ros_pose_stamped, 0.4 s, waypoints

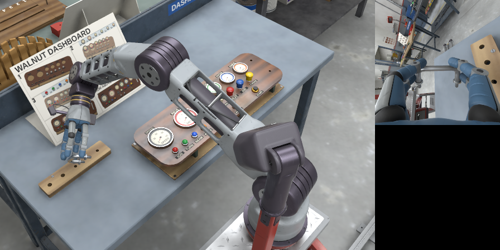R 814 274 146, -56 71 -44, 60 -2 -80, 42, tips 18 -29 147, 18 29 146, -18 56 147, -18 -55 147. Base. Camera 0 626 1184, 46 -48 -74, -72 -69 0
pose: {position: {x: 0.8141, y: 0.2742, z: 0.1462}, orientation: {x: -0.713, y: -0.458, z: 0.050, w: 0.528}}
gripper: {position: 0.0420}
thumb: {thumb_x: 0.0182, thumb_y: -0.0286, thumb_z: 0.1466}
index: {index_x: 0.0184, index_y: 0.0294, index_z: 0.1463}
middle: {middle_x: -0.0184, middle_y: 0.0561, middle_z: 0.1468}
ring: {ring_x: -0.0184, ring_y: -0.0552, ring_z: 0.1466}
base: {forward: 0.0000, left: 0.0000, turn_left: 0.000}

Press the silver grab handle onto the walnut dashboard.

pose: {position: {x: 0.7625, y: 0.2339, z: 0.1848}, orientation: {x: -0.578, y: -0.492, z: -0.212, w: 0.615}}
gripper: {position: 0.0417}
thumb: {thumb_x: 0.0182, thumb_y: -0.0282, thumb_z: 0.1462}
index: {index_x: 0.0184, index_y: 0.0288, index_z: 0.1463}
middle: {middle_x: -0.0184, middle_y: 0.0382, middle_z: 0.1470}
ring: {ring_x: -0.0184, ring_y: -0.0380, ring_z: 0.1469}
base: {forward: 0.0000, left: -0.0001, turn_left: 0.000}
